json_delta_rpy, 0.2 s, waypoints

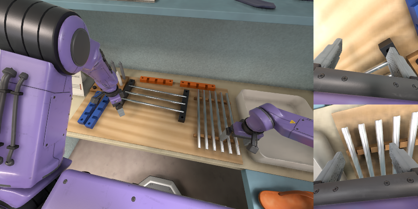R 396 -300 85, 1 0 -100, 0 100 0, 94. L 467 300 86, 0 0 -100, 76 65 0, 94. Base. Head 11 54. Camera 116 13 648, 59 12 -80, 20 -98 0

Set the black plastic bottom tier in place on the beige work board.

{"right": {"position": {"x": 3.5, "y": 0.7, "z": -1.5}, "rotation": {"roll": -0.1, "pitch": 0.3, "yaw": 0.0}}, "left": {"position": {"x": 3.5, "y": 0.7, "z": -2.4}, "rotation": {"roll": -0.1, "pitch": 0.3, "yaw": 0.0}}, "base": {"forward": 50.2, "left": 0.7, "turn_left": 1.8}}
